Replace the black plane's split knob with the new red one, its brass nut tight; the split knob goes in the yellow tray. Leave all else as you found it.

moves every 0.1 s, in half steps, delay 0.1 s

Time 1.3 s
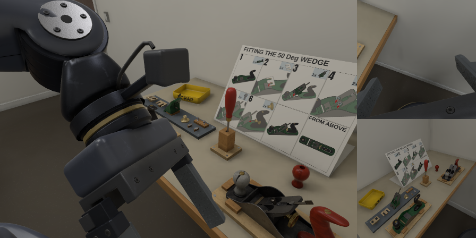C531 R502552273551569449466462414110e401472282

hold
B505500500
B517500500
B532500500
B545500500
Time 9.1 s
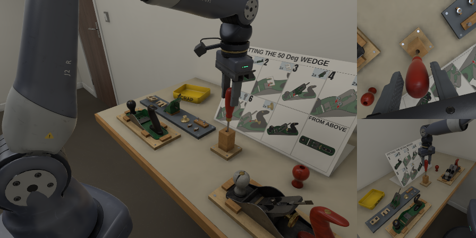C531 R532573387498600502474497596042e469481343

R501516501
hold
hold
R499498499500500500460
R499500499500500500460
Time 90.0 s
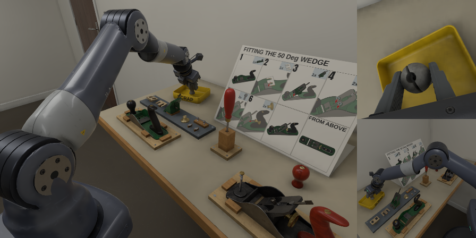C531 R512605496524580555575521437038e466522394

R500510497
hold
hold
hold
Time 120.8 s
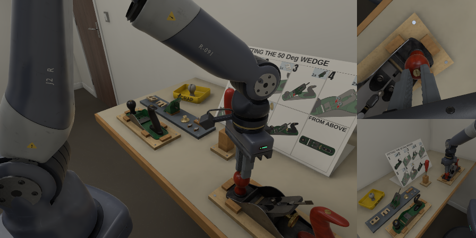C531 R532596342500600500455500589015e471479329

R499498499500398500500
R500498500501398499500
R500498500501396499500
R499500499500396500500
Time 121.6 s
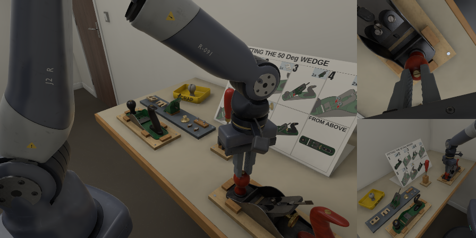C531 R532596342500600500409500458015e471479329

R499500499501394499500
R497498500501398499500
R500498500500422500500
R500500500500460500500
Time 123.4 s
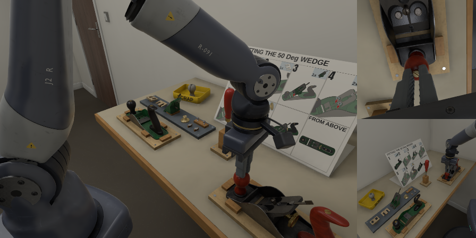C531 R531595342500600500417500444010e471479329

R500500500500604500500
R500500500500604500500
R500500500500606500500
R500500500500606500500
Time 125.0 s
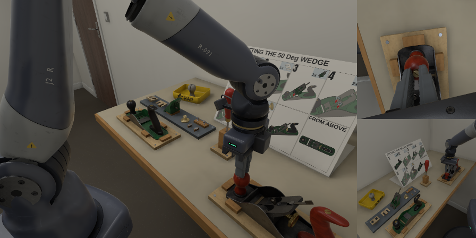C531 R531596343500600500581500559010e472480329

R500500497500604500500
R500500497499604499500
R500500497500604500500
R500500497500604500500
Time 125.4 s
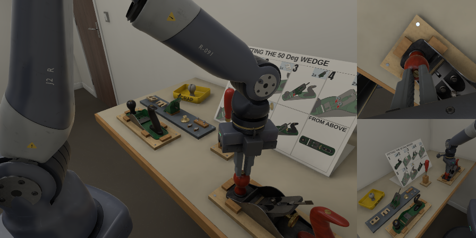C531 R531596343500600500599500486010e472480329

R500500497499604501500
R500500497499604501500
R499500499500596500500
R499500499500562500500
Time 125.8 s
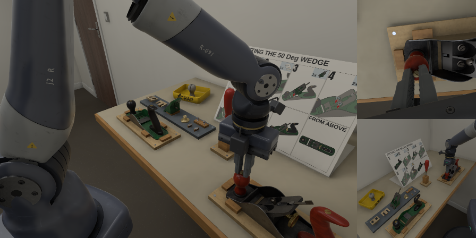C531 R532596343500600501561501421010e472479329

hold
hold
hold
R499500499499500499505
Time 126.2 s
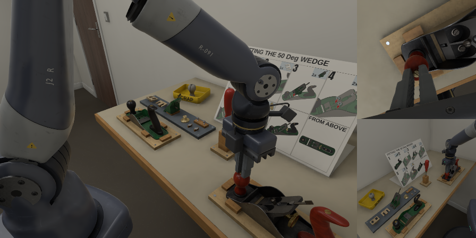C531 R532596343500600501546501411010e472479329

hold
hold
hold
R500498500500476500500
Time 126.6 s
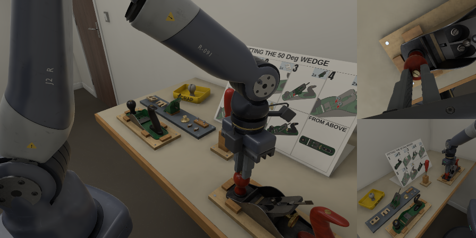C531 R531596342500600500545500411015e471479329

R500498500500434500500
R500500500500404500500
R499500499500396500500
R499500499500394500500
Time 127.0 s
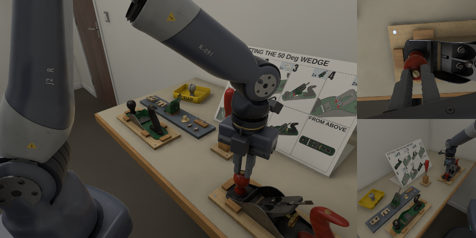C531 R531596342500600500589500453015e472480329

R500498500500392500500
R500498500500392500500
R500500500500392500500
R500500500501394499500
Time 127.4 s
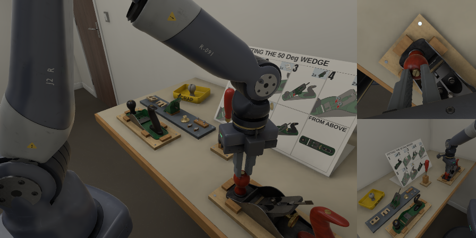C531 R532596342499600500595501532015e472480329

R499500501501394499500
R497498500500394500500
R499498499499394499500
R500498500500394500500
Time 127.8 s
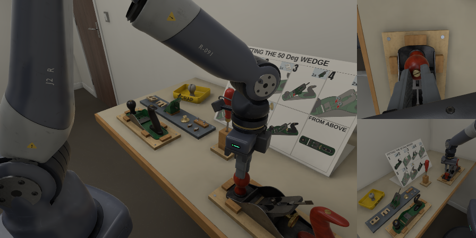C531 R531596342500600500543500590015e471479329

R500500500500394500500
R500500500500392500500
R499500499501392499500
R499500499501394499500
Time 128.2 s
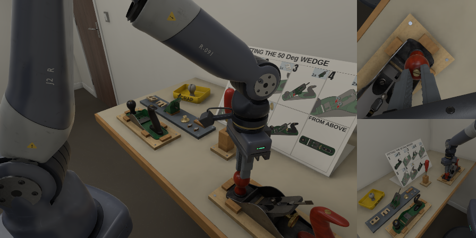C531 R532596342500600500465500594015e471479329

R499498499500394500500
R500498500499394499500
R500500500499392499500
R499500501500394500500
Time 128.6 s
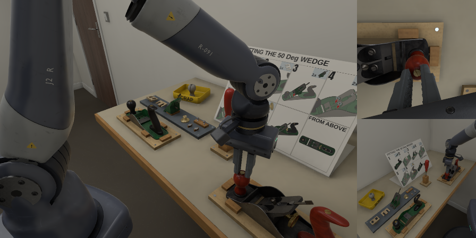C531 R532596342500600500409500541015e471479329

R499498501500394500500
R499498499500394500500
R499500499500394500500
R500500500501394499500
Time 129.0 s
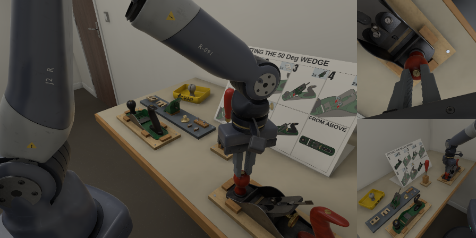C531 R531596342500600500407500463015e472479329

R500500500501394499500
R499498499500394500500
R500498500499392499500
R500500500501416499500
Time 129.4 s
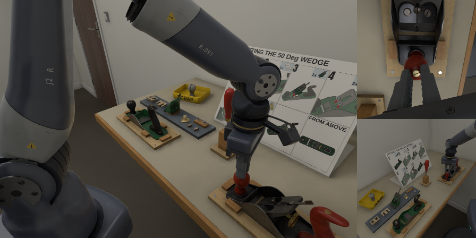C531 R532596342500600500462500407015e471479329

R500500500500460500500
R499500499
hold
R500498500501500499496
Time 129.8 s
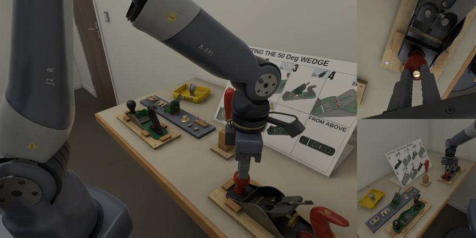C531 R531596342500600500479500402015e472479329

R500498500
hold
R499500499500500500497
hold
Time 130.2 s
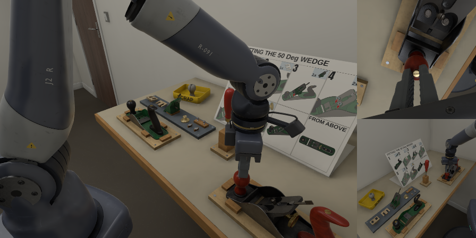C531 R532596342500600500479501402010e471479329

hold
R499500499499508501500
R499500499499546501500
R499500499500584500500
R500500500500604500500
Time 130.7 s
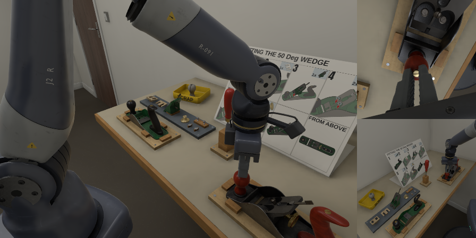C531 R532596342500600500458500409010e471479329

R500500500500606500500
R500500500500606500500
R500500500500606500500
R500500500501608501500
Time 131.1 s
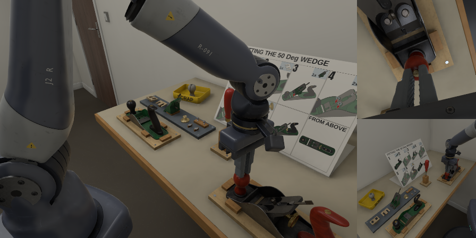C531 R531596342500600500406500466010e471479329

R500500500501608501500
R500500500500608500500
R500500500499608501500
R500500500500608500500
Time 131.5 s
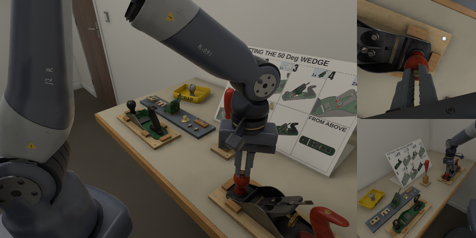C531 R531596342500600500411500545010e471479329

R500500500500606500500
R500500500500606500500
R500500500500606500500
R501500499500606500500
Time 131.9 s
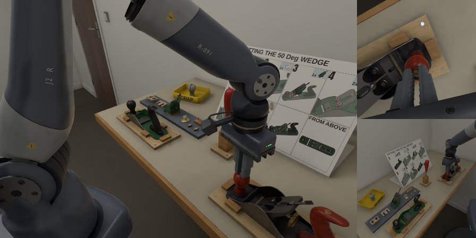C531 R531596342500600500470500595010e471479329

R501500499500606500500
R501500499500606500500
R501500499500608500500
R501500499500606500500
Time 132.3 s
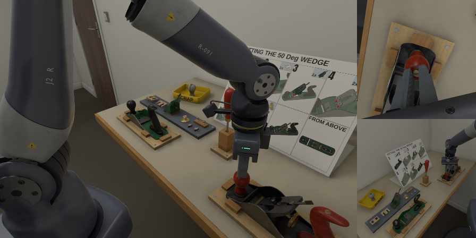C531 R531596343500600500547500588010e472479329

R501500499500606500500
R501500499500608500500
R501500499500606500500
R500500497500606500500
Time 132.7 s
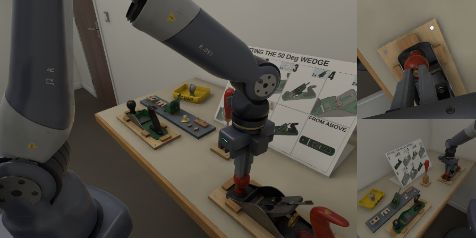C531 R531596343500600500596500527010e472480329

R500500497500606500500
R500500497499608501500
R500500497499608501500
R499500499500606500500
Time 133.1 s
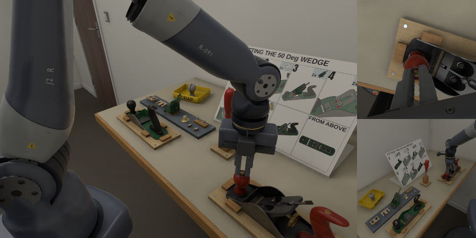C531 R531596343499600500587501450010e472480329

R499500499500600500500
R499500499499562501500
R499500499499524501500
hold
